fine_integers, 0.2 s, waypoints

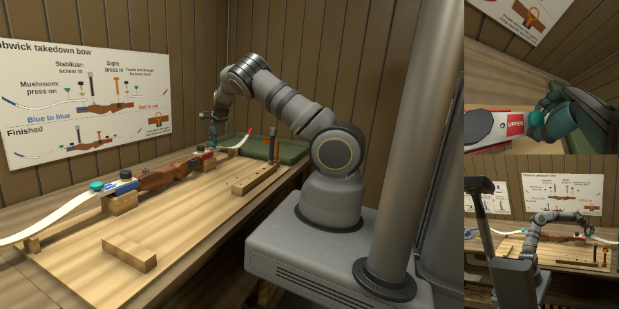R 584 -286 112, 0 0 -100, 72 -69 0, 29, tips 12 18 105, 21 59 106, 4 60 106. Base. Camera -30 578 388, 50 -82 -29, -85 -53 3
58449,-28613,11194,28883,12328,50,2871,1224,1816,10480,2069,5916,10582,397,5977,10568,0,0,0

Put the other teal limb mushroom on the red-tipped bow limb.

58924,-29113,12465,28961,12155,63,3658,1224,1316,10480,2069,6416,10582,397,6477,10568,-20,-24,-3
